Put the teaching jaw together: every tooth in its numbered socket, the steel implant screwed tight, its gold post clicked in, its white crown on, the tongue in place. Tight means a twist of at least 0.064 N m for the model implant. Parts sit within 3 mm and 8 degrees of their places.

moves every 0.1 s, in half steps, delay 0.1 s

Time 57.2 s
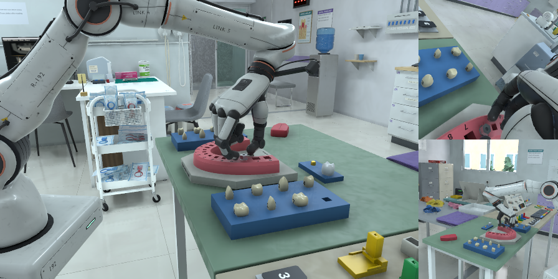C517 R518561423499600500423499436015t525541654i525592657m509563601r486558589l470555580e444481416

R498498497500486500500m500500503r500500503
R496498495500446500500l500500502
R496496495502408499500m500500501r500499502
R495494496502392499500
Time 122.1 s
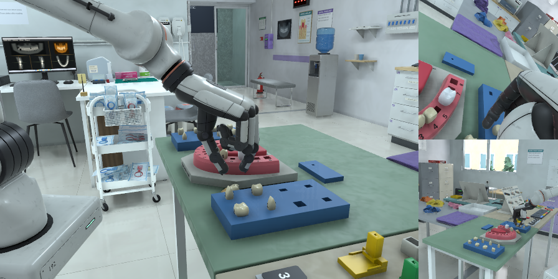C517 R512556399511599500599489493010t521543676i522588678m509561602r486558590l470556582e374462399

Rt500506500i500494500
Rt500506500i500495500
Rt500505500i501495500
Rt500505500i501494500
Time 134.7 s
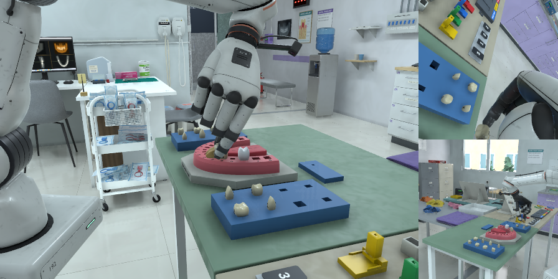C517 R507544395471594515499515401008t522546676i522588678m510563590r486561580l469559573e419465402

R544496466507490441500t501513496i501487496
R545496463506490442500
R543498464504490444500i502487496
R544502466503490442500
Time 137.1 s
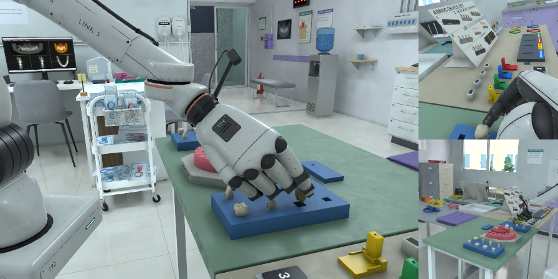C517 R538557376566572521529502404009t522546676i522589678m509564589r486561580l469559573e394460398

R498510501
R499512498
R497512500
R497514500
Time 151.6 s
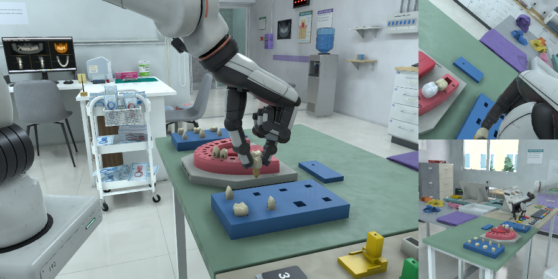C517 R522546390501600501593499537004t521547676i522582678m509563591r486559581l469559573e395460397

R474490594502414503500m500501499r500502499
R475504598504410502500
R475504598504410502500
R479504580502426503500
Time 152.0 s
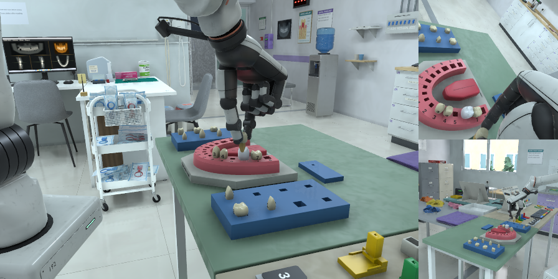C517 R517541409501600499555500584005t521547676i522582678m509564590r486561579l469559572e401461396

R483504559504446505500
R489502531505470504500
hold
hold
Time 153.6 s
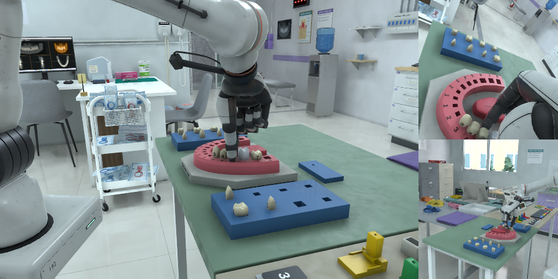C517 R513556423498600500521500598005t521547676i522582678m510564589r486561579l469559572e413463396

hold
R497502500499500498500t501509498i501492498
Rt499500500i500499500
Rt500499500i500501500
R499502498t500498500i500501500
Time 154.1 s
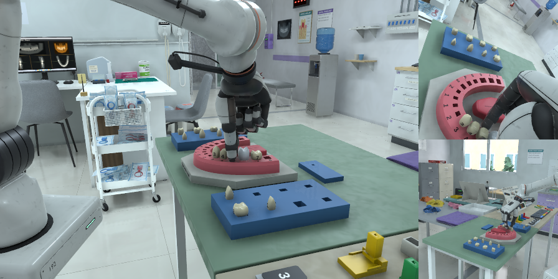C517 R513556423499600500521500598006t521546676i522583679m510564589r486561579l469559572e413463396

Ri500502500
Rt500498500i499503500
Rt501492500i499511499m500498504r500500504l501498504
Rt500487500i499515499m500499505r500498505l500498504
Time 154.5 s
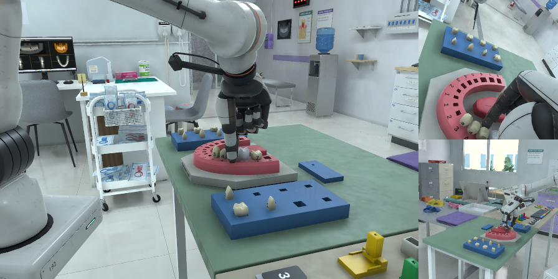C517 R513557422499600500521500598010t521544676i522586679m510564589r486561579l469559572e413463396

Rt500491500m499499511r500497510l501497508
Rt500496500i500505500m499499508l500499505
Rm500501505r500500505l500500504
Rm500500503r500500503l501500502
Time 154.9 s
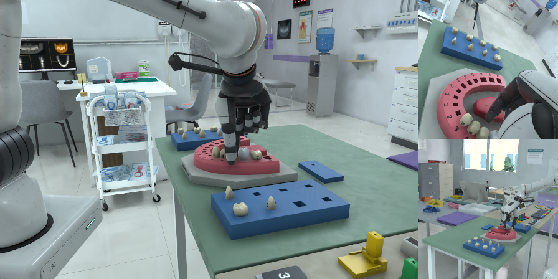C517 R513557422499600500521500598027t521533677i521601678m509562600r486558589l469556580e413463396

R499482498m500500503r500500503l501500502
R499456498m500500503l501500502
R497444477500512500500m500500503l500500502
R498452438500534500500r500499501
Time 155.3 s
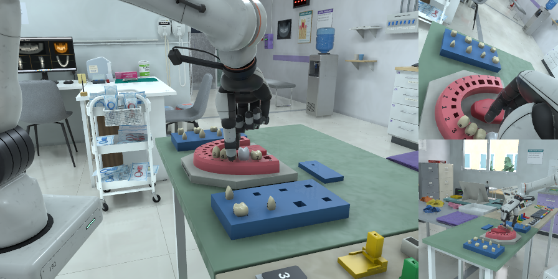C517 R513552422499600500521500598027t521533677i522600678m509562603r486558593l470556583e412463396

R499470404502554499500l500499501
R500490386502564499500
R498502377499570498500
R499506374497570500500
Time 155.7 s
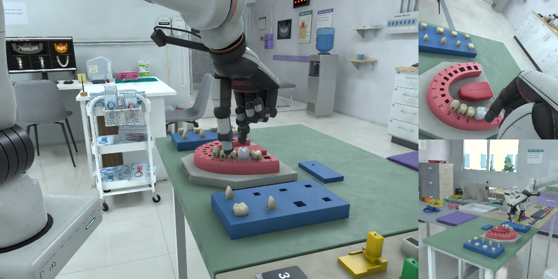C517 R513546404499600501554499584027t521533677i522600678m509562605r486557594l469555584e402461395

R498506377497570500500
R498510377497570500500
R498522403496556498500
R499542440496534498500
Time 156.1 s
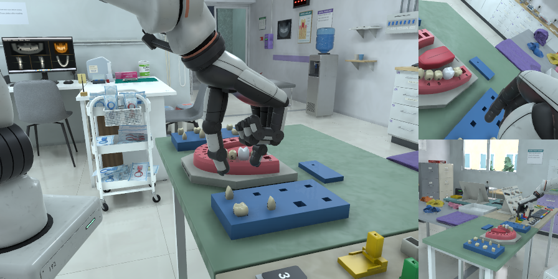C517 R514547378499600503589500545027t521533677i522600678m509562605r486557594l469555584e394460396

R499542473494516499500
R499522493
hold
hold
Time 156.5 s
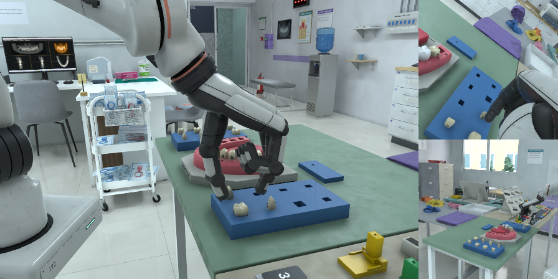C517 R514554369500600502596500529027t521533677i522600678m509562605r486557594l469555584e394460396

hold
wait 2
R500500500
hold
hold
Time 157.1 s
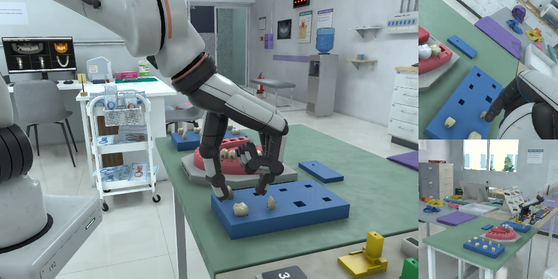C517 R514555369500600500596500529027t521533677i522600678m509562605r486557594l469555584e394460396

hold
R498510501t500505500i499496500
R498518501
R499522498t500505500i500496500
R499520498t500504500i500495500
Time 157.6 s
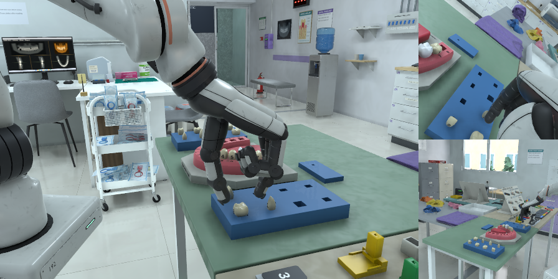C517 R514557370500600501596500529022t521536677i521598678m509562605r486557594l469555584e395460396

R498522501t500504500i500495500
R498520501t500504500i500495500
R499512498t500504500i500495500
R499502498t500504500i500495500
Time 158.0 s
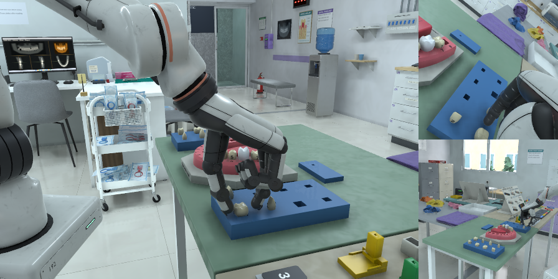C517 R514562370500600501596500529015t521541677i521593678m509562605r486557594l469555584e396461395

Rt500504500i501495500
Rt500501500i501494500
Rt500499500i501494500
Ri500494500
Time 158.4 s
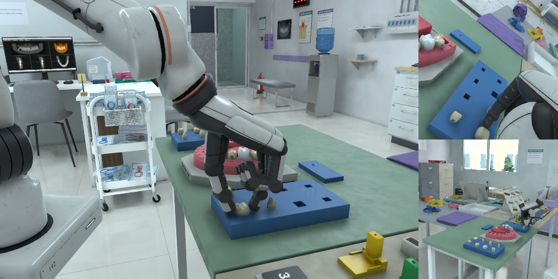C517 R514562369500600501596500529009t522544677i522588678m509562605r486557594l469555584e396461395

Rt500501500i500498500
Rt501509498i501493498m500500499r500501499l501500499
Rt501515496i502487495m500499495r500500496l501501496
R497500500t502519494i503483493r500500496
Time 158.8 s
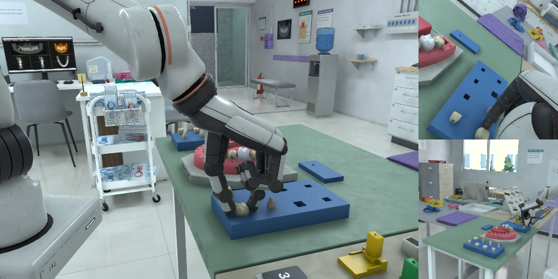C517 R514562369500600501596499529007t522545677i522584679m509562605r486557593l470555584e396461395

R497490500t501518495m500500495r500500496l501501496
R500474500m500500495r500500496l501501497
R500448500i502483495r500500496l501501497
R500430503500498500500t502518495m500500496r500501496l500501497
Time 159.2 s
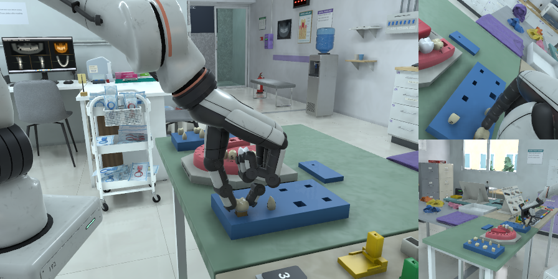C517 R514558369500600501596500529006t521546676i523583678m509562598r486557587l470557578e396461396

R506420521500484500500m500500496r500501496l500501497
R514422545501464502500i503483494m500500496r499501496l500501497
R527450573501442502500m500500496r499501496l500501497
R535482594501424502500
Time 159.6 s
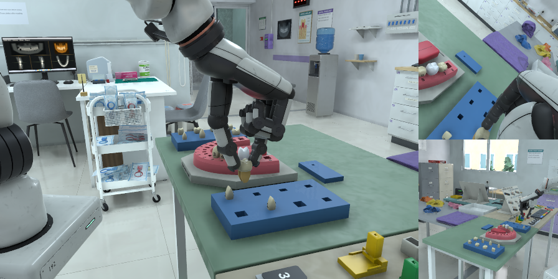C517 R516542376501600500588499547005t521546676i522583678m509562593r486558582l470558574e394460396

R538502605501416502500m500501497r500502498l500501498
R540504606504416502500
R537504606504416502500m500502498r500502499
R537504606504416502500
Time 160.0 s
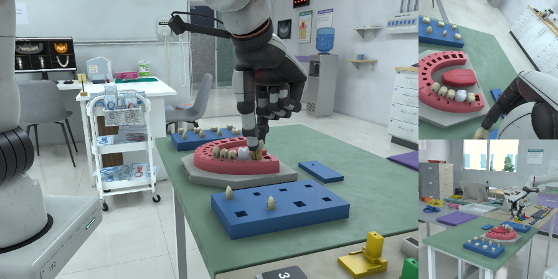C517 R524541398500600499545501589006t521546676i523583678m510563589r486560580l469560572e412463392

R535504604504420502500
R534504595504428502500
R524504573503444500500
R513504546503464500500
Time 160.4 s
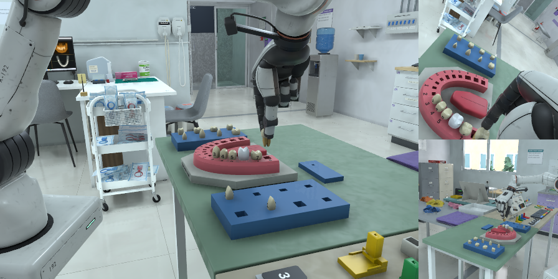C517 R532542420500600500489500599007t521546676i523583678m510564589r486560580l469560572e435473394

R506500521504484502500
hold
hold
hold
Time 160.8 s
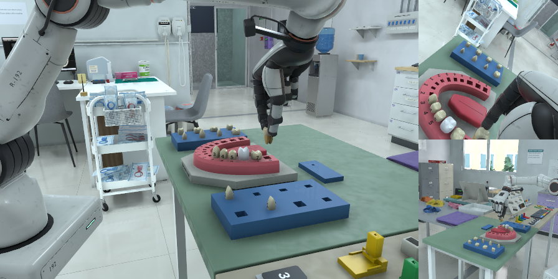C517 R533542424499600501478499598007t521546676i523583678m510564589r486560580l469560572e442477396

hold
R497498500
hold
R496496498
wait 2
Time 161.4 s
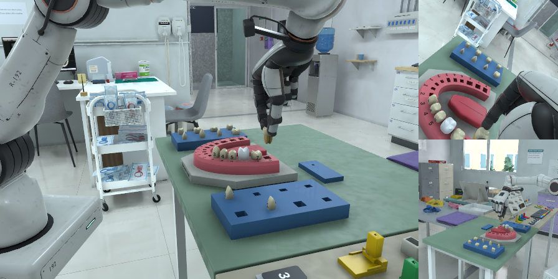C517 R533542424499600501478499598007t521546676i523583678m510564589r486560580l469560572e442477396

R499500498500498500500
hold
R497510500
R497528500498500501500
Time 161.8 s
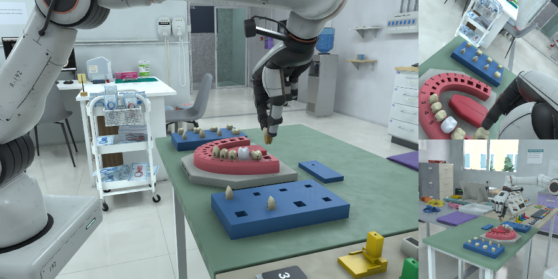C517 R533542424499600501477499597007t521546676i523583678m510564589r486560580l469560572e443478396

R497540500
R497538500
R499528498
R499524498
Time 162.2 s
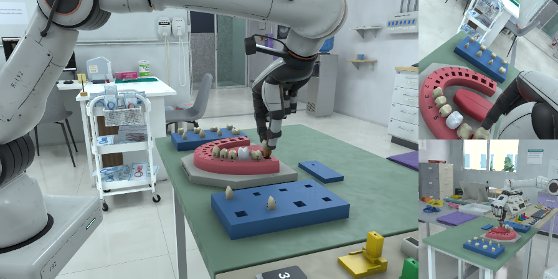C517 R533551424498600500477499597007t521546676i523583678m510564589r486560580l469560572e443478396

R497522500500498500500
R497522500
R497518500
hold
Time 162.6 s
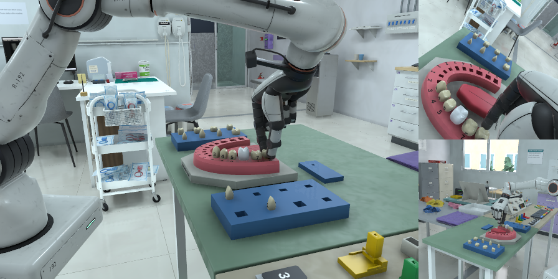C517 R533556424498600500477499597007t521546676i523583678m510564589r486560580l469560572e444479396

hold
Rt502514496i501488496
Rt501505499i501496499
Rt500499500i500501500
Rt500499500i500501500
Rt500498500i500502500
Rt500498500i500502500
R499500498t500495500i499507500m500499502r500499502l500499502
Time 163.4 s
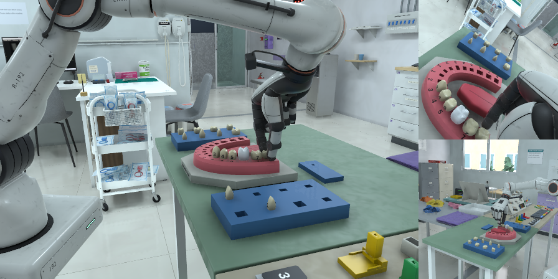C517 R533556424498600500477499597010t521543677i522585678m510564589r486560580l469560572e444479396

Rt500490500i499511500m500500503r500496504
Rt500493500m499498510r500498508l501497507
Rt500498500m499499506r500499506l501498504
Rm500499509r500500504l501498507
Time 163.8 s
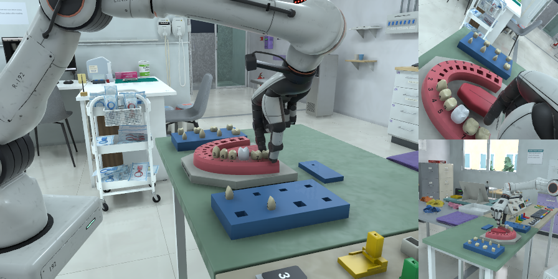C517 R533557424498600500477499597024t521534677i522596678m509563593r486557584l469558575e444479396

Rm500500508r500500503l501499506
R497494500m500500507r500500503
R497468500r500500503
R498442507500504500500r500500503l500500501
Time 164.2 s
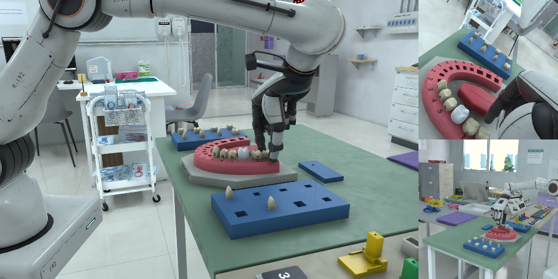C517 R533556424498600500477499597023t521535677i522597678m509562604r486557590l470556583e444479396

R490444543500524500500m500500501r500500503l500500501
R481464583499544498500
R472482611499556498500
R471494622500562497500
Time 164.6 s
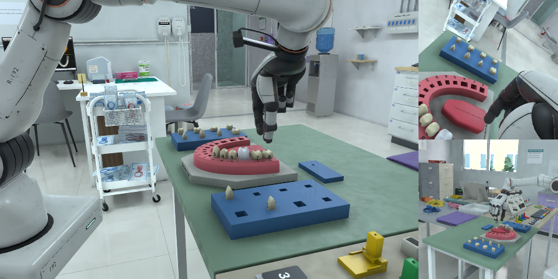C517 R531546433498600500494500600023t521535677i522597678m509561605r486557594l470556585e437474399

R474500619502562496500
R474500609502558493500
R476500600502552493500
R477498591504546495500
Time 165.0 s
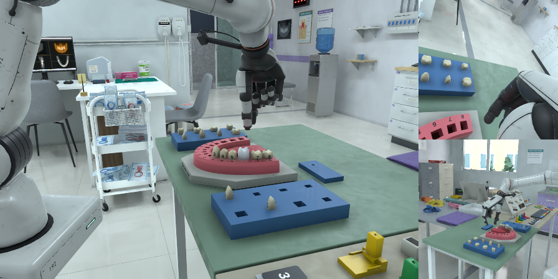C517 R526546458497600499538502592023t521535677i522597678m509561605r486557594l470556585e420466404

R480500584502544496500
R481500580502542496500
R482500578502540496500
R481498573500538497500
